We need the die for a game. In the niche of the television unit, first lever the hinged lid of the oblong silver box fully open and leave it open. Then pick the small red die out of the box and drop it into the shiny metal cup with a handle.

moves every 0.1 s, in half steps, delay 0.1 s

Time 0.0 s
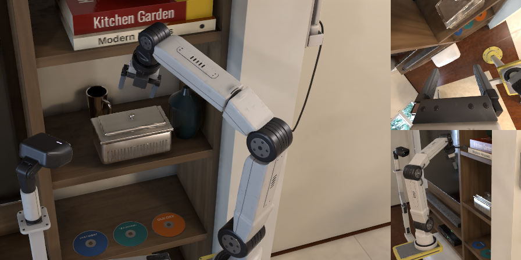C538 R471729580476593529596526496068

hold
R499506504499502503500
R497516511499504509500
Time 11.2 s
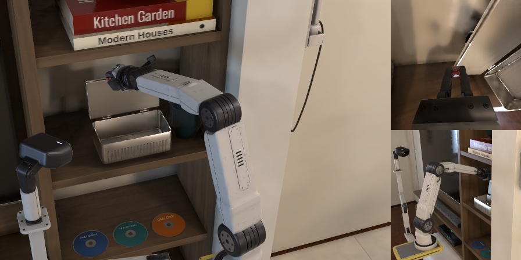C538 R445763651446543573557582494015

R467476548530490490500
R474484544522492491500
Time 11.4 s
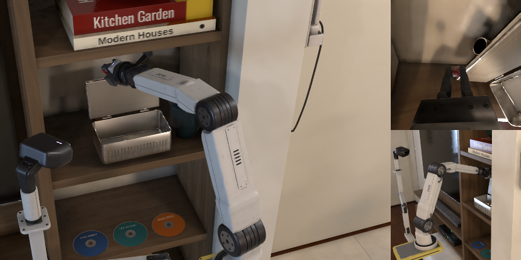C538 R441760656445536575559580505015

R481490533515496493500
R490494522509498495500
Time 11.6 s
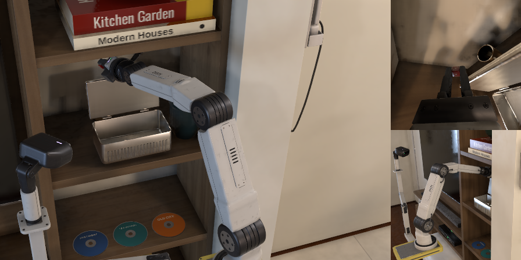C538 R439759659444534576561579510015

R495498512
hold
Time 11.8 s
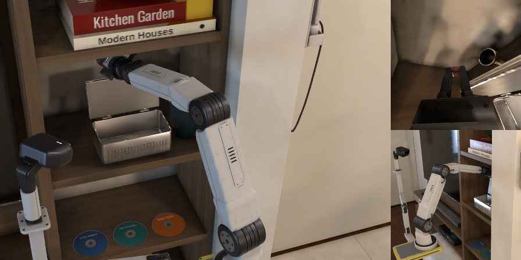C538 R438758661444533576562577512015

hold
R500502500
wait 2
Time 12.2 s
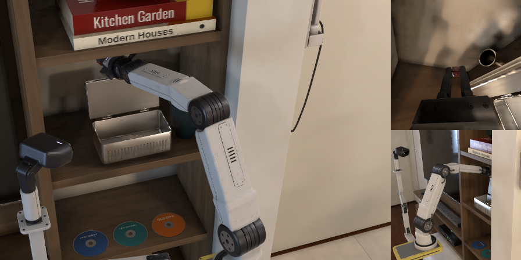C538 R438759661444533576562577512015

R492498515503498497500
R483496533508496493500
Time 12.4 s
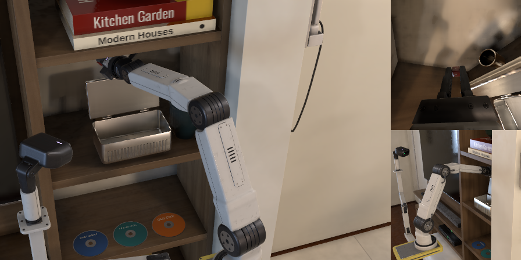C538 R438758662444532577563577513015

R474496557513494488500
R466500572515494481500
